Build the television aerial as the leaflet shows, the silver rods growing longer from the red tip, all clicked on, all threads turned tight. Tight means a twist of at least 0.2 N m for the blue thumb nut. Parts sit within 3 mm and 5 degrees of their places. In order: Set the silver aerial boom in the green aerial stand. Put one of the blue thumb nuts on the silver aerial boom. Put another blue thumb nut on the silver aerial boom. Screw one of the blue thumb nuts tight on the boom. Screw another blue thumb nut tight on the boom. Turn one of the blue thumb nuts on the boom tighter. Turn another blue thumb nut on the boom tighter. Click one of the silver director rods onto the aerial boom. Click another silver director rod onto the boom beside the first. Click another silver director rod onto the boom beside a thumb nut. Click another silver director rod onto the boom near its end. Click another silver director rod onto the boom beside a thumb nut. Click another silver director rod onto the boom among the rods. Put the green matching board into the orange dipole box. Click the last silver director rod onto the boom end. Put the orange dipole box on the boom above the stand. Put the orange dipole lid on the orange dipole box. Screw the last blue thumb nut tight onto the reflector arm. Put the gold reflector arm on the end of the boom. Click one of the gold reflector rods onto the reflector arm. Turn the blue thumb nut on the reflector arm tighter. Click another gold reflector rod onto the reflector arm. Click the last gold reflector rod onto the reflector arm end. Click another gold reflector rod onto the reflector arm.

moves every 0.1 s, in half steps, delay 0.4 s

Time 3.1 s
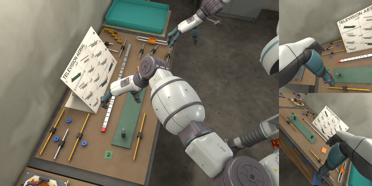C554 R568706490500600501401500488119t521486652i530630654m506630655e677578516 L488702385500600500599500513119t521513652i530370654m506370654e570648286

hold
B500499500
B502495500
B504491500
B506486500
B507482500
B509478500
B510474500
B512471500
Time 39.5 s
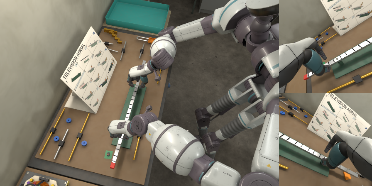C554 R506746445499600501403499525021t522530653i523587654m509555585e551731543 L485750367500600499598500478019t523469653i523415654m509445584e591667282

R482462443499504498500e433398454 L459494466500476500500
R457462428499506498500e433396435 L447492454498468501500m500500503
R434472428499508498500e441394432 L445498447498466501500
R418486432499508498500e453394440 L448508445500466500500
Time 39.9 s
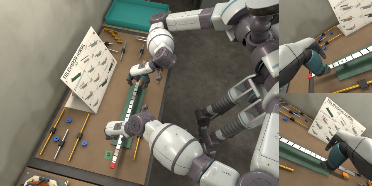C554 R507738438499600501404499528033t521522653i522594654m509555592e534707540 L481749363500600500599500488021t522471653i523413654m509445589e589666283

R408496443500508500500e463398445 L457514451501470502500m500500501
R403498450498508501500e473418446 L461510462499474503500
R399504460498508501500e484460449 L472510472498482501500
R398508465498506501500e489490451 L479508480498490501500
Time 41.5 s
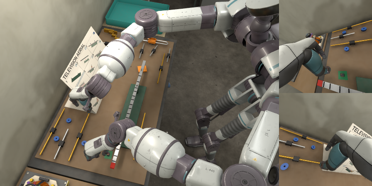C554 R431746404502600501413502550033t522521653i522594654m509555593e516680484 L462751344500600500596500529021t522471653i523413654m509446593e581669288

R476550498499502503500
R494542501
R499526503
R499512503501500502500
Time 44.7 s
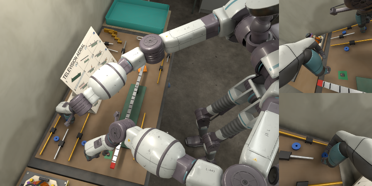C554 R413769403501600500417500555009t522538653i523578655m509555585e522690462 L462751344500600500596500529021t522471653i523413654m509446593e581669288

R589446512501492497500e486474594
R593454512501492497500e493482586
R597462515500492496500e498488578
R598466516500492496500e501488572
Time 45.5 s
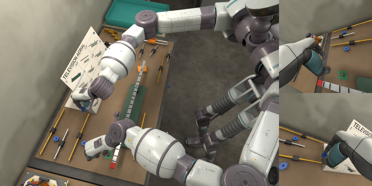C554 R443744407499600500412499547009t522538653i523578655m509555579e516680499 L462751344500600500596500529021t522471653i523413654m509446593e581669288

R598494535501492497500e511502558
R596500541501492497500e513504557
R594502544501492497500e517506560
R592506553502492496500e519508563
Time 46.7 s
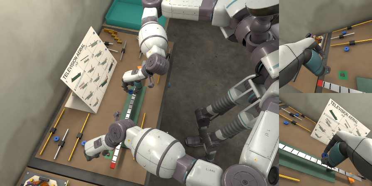C554 R501743436500600500404500529009t522538653i523578655m509555579e529682545 L462751344500600500596500529021t522471653i523413654m509446593e581669288

R500522523502498499500
R500520507
hold
R500502500
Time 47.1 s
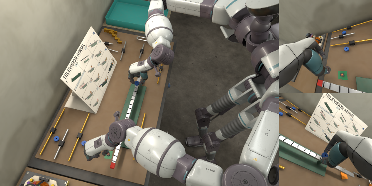C554 R506745452500600500403500524009t522538653i523578655m509555579e538681560 L462751344500600500596500529021t522471653i523413654m509446593e581669288

hold
hold
hold
hold
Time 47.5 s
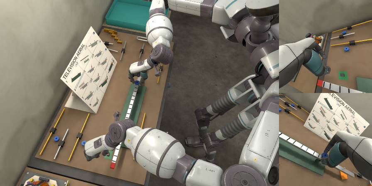C554 R506749454501600501403501523009t522538653i523578655m509555579e538682561 L462751344500600500596500529021t522471653i523413654m509446593e581669288

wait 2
R502504499 L492492510500498500500t499505500i499496500
R502508499 L481486518500492500500t500508500i499493500
R500510500 L464494533500482500500t500507500
R498510501 L450508546500472500500t500504500e432506554
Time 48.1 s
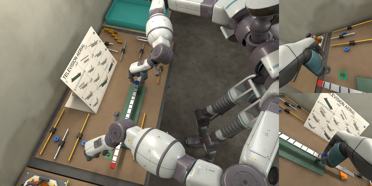C554 R506749454501600501403501524009t522538653i523578655m509555579e538682561 L462751344500600500596500529021t522471653i523413654m509446593e581669288

R498512501 L446520558500466500500e419512571
R498510501 L445526560498464501500e419518579
R500508500 L448530561498464501500e422524584
R502506499 L450530557498464501500e427526588
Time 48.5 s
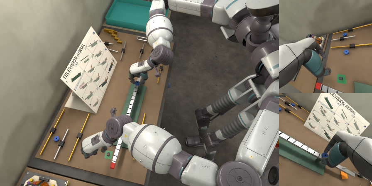C554 R507750454501600501403500524009t522538653i523578655m509555579e539683561 L456749349500600501592500538031t522478653i522406654m509446593e572669295

L457530544498468501500
L469538530498474501500
L485538514498486501500
L495528503498494501500
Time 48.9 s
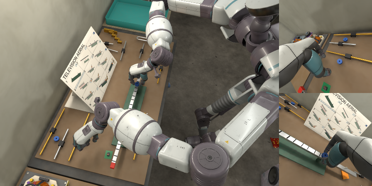C554 R506752454501600501403501524009t522537653i523578655m509555579e539684560 L445755362500600501579499561032t521478653i522406654m509446593e555674313

L499516498
hold
R500500500 L500500500
hold
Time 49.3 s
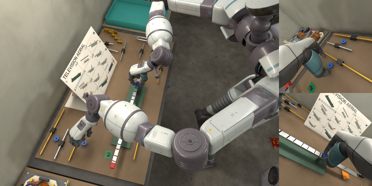C554 R506752454501600501403501524009t522537653i523578655m509555579e539684560 L439763367500600500568500573032t521478653i522406654m509446593e549679322

hold
hold
hold
L501500497
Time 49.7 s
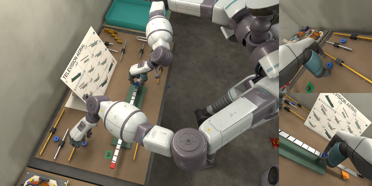C554 R506752454501600501403501524009t522537653i523578655m509555579e539684561 L439764367500600500568500573032t521478653i522406654m509446593e549680322

hold
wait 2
L501516502t500496500i500502500
L501530502t500494500i500504500
L500534500e497510507
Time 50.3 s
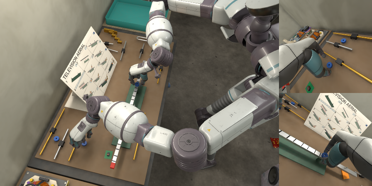C554 R506752454501600501403501524009t522538653i523578655m509555579e539684561 L439764367500600500568500573032t521478653i522406654m509446593e549680322

L500526500t500496500i501504500
L499516503t500497500i501504500
L501510502t499497500
Lt500497500i500503500
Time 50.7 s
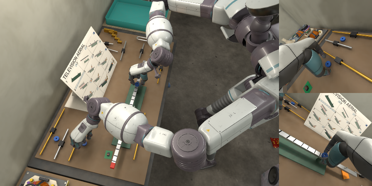C554 R506752454501600501403501524009t522537653i523578655m509555579e539684561 L439769367500600500568500573026t522474653i522409654m509446593e549682323

Lt500496500i500503500
Lt500496500i500503500
Lt500496500i500503500
Lt500496500i500503500
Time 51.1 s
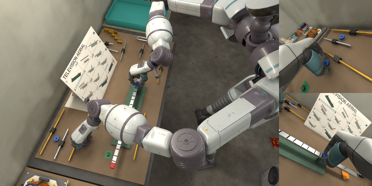C554 R506752454501600501403501524009t522537653i523578655m509555579e539685561 L439771367500600500568500573020t521470653i523413654m509446593e549683323

Lt500496500i500503500
Lt500496500i500503500
Lt499496500i500503500
Lt500499500i500501500
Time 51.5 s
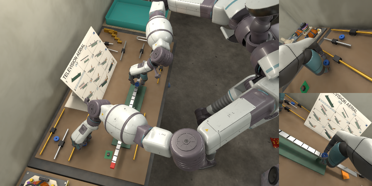C554 R506752454501600501403501524009t522537653i523578655m509555579e539685561 L439771367500600500568500573014t522465653i523417654m509446593e549683323

Lt501495499i501505499m500500498
L500498500t501491497i501509498m500501496
L500482500t501490497i501510497
L500464500502502499500t501489497i502511497m500500496
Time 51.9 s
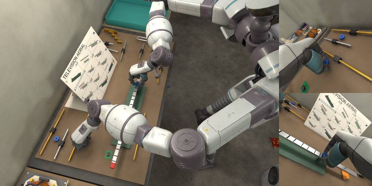C554 R506752454501600501403501524009t522537653i523578655m509555579e539685561 L439771367500600500568500573011t521463653i523418655m509446593e549683323

L511450503502512499500m500500496
L522446506500522500500m500500496e521464462
L540448509500530500500m500500496e530462449
L555456514502534499500e540468442
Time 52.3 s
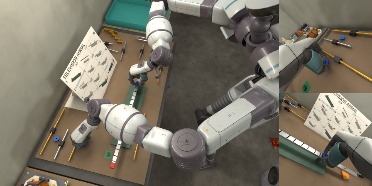C554 R506752454501600501403501524009t522537653i523578655m509555579e539685561 L439767367500600500568500573008t522462653i523419654m509446589e549681322

L566470517502536499500m500500496e546478440
Rt502513497m500501499 L566474517502538499500e546480445
L570482519502538499500m500499497e547482446
L571486518502536499500
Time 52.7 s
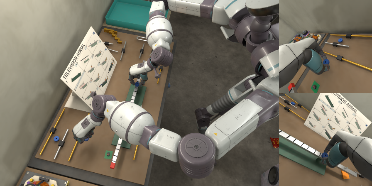C554 R506752454501600501403501524009t522537653i523578655m509555579e539684561 L447757369500600500582500557009t522462653i524419654m509446584e556674312

L570482516501536497500
L566476514501538497500m500499499
L564468511502538499500e551478456
L563464509502536499500e550474459
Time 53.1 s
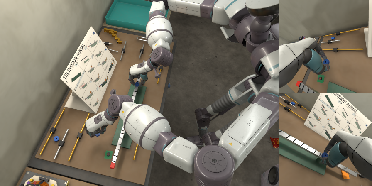C554 R507752454501600501403501524009t522538653i523578655m509556578e539684561 L462752374499600500595501533009t522462653i524419654m509445580e566670300

L564468511502536499500e549480464
L564480511501536497500e546486468
L554498510501532497500e537494476
L543518509502526499500e528500481
